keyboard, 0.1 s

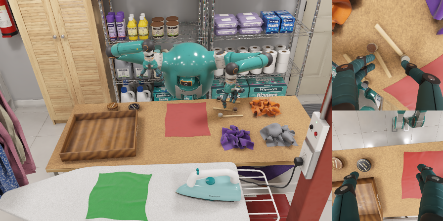R -141 909 1604, 0 100 0, 100 0 -4, 126, tips 0 -75 146, 12 74 147, -12 74 147. L 328 1018 1475, 0 100 0, -71 0 -70, 58, tips 0 39 146, 12 -36 147, -12 -36 147. Base. Camera 1102, -3 58 81, 100 5 0

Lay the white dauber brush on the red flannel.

L> a4 f1 s2 q3 x8 thumb 0 4 1 index 0 -6 1 middle 0 -6 1
